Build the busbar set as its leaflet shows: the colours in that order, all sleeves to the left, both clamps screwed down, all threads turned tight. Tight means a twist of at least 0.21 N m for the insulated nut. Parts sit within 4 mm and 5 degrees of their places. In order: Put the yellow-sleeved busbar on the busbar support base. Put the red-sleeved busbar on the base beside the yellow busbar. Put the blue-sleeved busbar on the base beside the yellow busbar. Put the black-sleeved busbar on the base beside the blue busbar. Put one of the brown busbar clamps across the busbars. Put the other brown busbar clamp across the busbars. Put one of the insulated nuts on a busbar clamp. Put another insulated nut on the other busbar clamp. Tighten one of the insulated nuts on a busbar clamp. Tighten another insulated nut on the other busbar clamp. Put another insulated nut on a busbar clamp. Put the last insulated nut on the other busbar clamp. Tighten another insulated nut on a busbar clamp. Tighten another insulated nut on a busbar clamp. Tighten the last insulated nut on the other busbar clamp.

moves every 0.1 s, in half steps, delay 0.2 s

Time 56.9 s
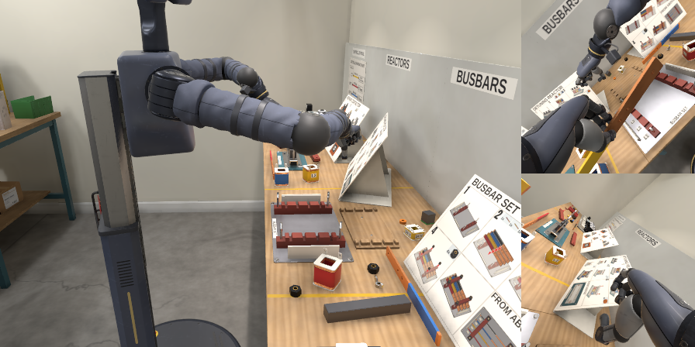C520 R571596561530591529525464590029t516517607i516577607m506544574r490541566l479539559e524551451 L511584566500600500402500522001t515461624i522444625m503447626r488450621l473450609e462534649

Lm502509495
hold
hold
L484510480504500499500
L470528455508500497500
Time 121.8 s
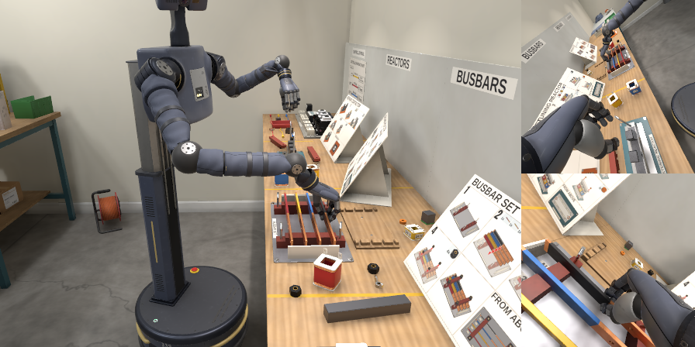C520 R549639526503600502598497520001t515540624i520556626m504554625r487551622l472552609e446582508 L526583687500600500472500596037t515479626i521425627m504429626r488437620l472432609e461568747

Lt500512497r501503475l501506466
Lr500499488l500499483
Ll501500495
Lr499500497l500500498
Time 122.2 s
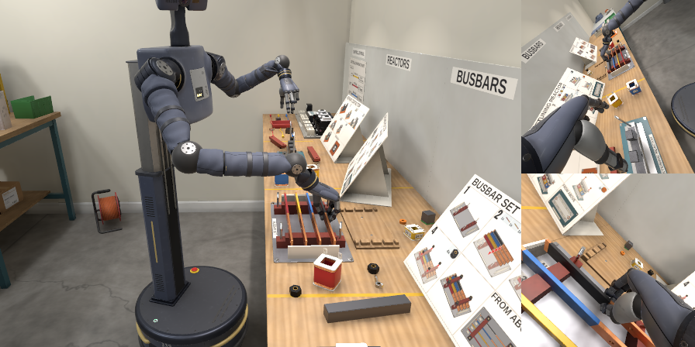C520 R549639526503600502598497520000t515540624i520556626m504554625r487551622l472552609e446582508 L526583687500600500472500596096t515511623i524395625m506395626r491460572l479462566e461568747

hold
hold
hold
Rt501520492i500485494r500498499
hold
hold
hold
R498500501
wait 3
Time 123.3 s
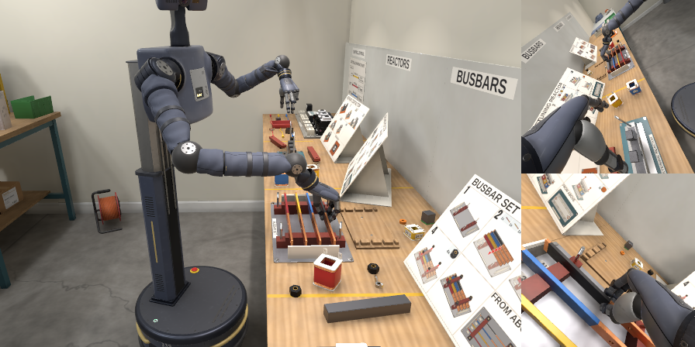C520 R549640525503600502598496520001t516539624i522556626m504554625r487551622l472552609e446582508 L526583687500600500472500596096t515512623i524394624m506394626r490460566l478461560e461568747

hold
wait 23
Rt500514495i499490496m500498499 L522510514501490502500t500490501i500508501m500505499
Rt500504499i500497499m500499500r500499500 L548520528503478501500t500483501i500515501m500512499
Rt500499500i500501500m500501500r500501500l500501500 L572530543503466501500t500485501i500514501m500512500
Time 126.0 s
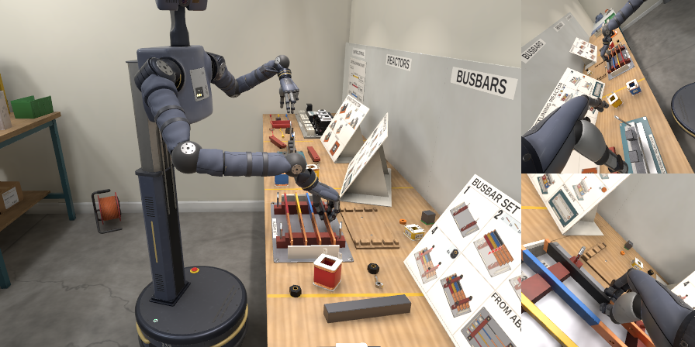C520 R548639526503600502598496520001t516539624i522556626m503554625r487551622l472552609e445582508 L528583688500600500469500595096t515509624i524397625m506395625r490460566l478461560e461568747

R500498500t500498500i500502500m500503500r500503500l500503500 L591538552504456502500t500487500i500512500m500513500
R500494500t500497500i500503500m500504500r500504500l500504500 L601544560505450504500t500493500i500505500m500512500
R500484500t500496500i500504500m500505500r500506500l500506500 L604548560507444503500i500504500m500505500
R500466500t499490500i500509500m500510500r501510499l500513500 L594554557507438503500i500503500m500505500
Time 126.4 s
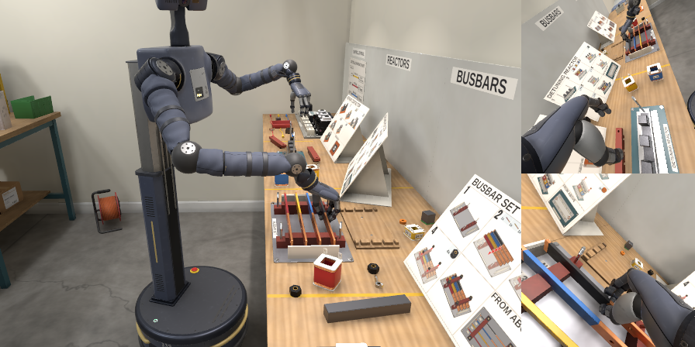C520 R548639526503600502598497520005t516537625i522559626m503556625r487553622l472554609e445582508 L543590697497600502445497584066t515492624i524413626m506410625r490460566l478461560e464565747

R500446500i499507500r501509499 L580558550505432504500t500494500m500501500r500500499l501500499
R493422497r500509500l500509500 L553560536505430504500t500499500m500502500
R483408497500498500500 L528564520503430505500t500494500i500503500m500503500
R454410490500490500500 L504572507503430505500t500502500i500501500m500501500
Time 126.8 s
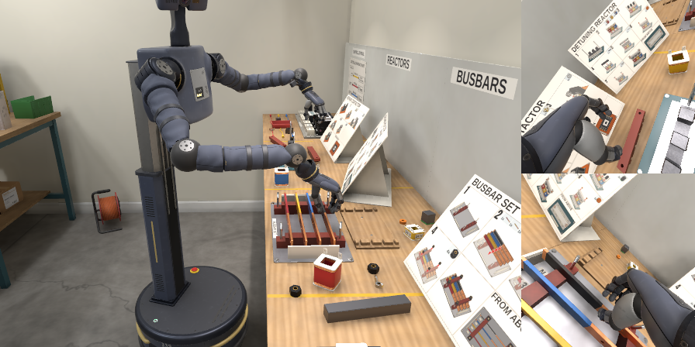C520 R548627526503600502598496520024t515527625i521567626m503566625r488564621l472567609e445579505 L563604710490599504410490543056t515487624i524416626m506416625r490460566l479461559e472562746

R424420484501484502500i500500499m501500500e441456448 L493584500503434505500r500500501
R402434480499482503500e421452444 L491590497502454503500i500499500
R392446476499480503500e408450449 L495588496501476502500t500502500
R388452477499478503500 L498576497
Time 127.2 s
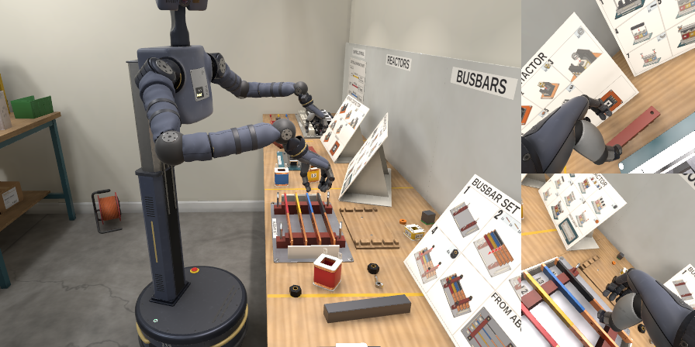C520 R534609522503600501595497530025t515527625i521567625m504567625r487567621l472569609e433569494 L563622711485599499401485499056t515489624i524418626m506417625r490460566l479461559e471572741

R388452477499476503500 L499556498500498500500
R386452478499476503500 L498532501
R385450476501478502500 L500510500
R387450475501478502500
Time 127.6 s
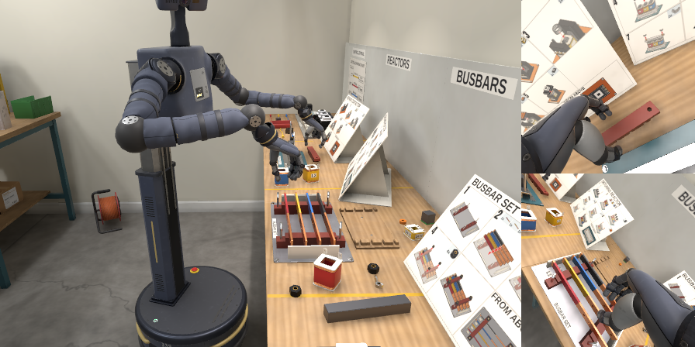C520 R509599517502600500589498546025t515527625i521567625m504567625r487567621l472569609e410555486 L563635711485599499401485495058t515489624i524417626m506417625r490460566l479461559e471578738

R389450476499478503500
R396454478499480503500
R407460481499482503500
R431470484501486502500
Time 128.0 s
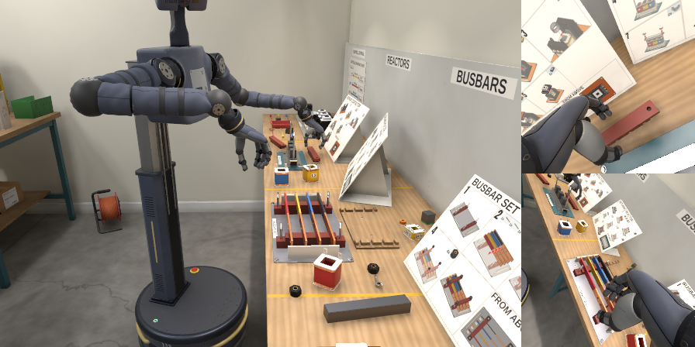C520 R485588512501600500581499559025t515527625i521567625m504567625r487567621l472569609e389527486 L563635711485599499401485495058t515489624i524417626m506417625r490460566l479461559e471578738

R455478487501490502500
R477490491 L500500500
R492498496
R499500498500500500500
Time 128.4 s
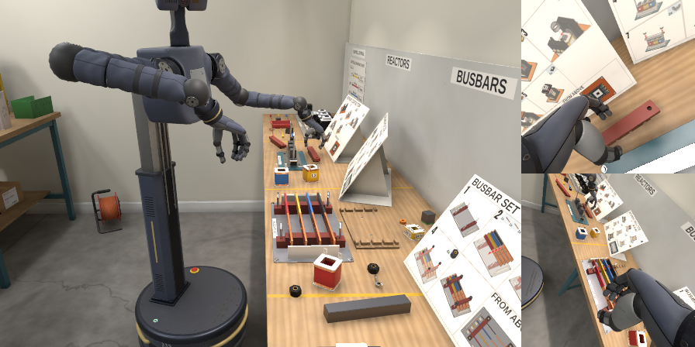C520 R474583510500600499576500565025t515527625i521567625m504567625r487567621l472569609e382515491 L563635711485599499401485495058t515489624i524417626m506417625r490460566l479461559e471578738

R499500498 L502500499
hold
R500500500 L498500501
hold
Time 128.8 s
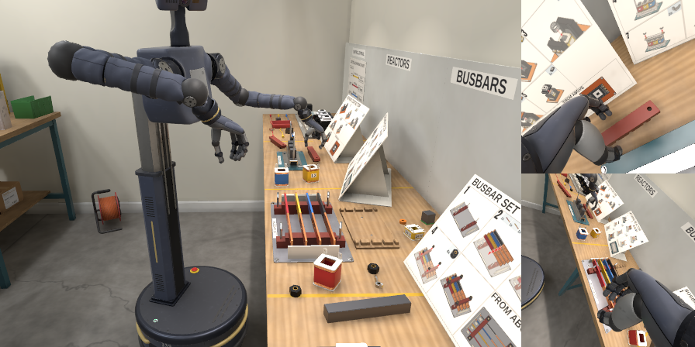C520 R473583509500600500576500565025t515527625i521567625m504567625r487567621l472569609e381514492 L563635711485599499401485495058t515489624i524417626m506417625r490460566l479461559e471578738

hold
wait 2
R500502500
hold
R500500500
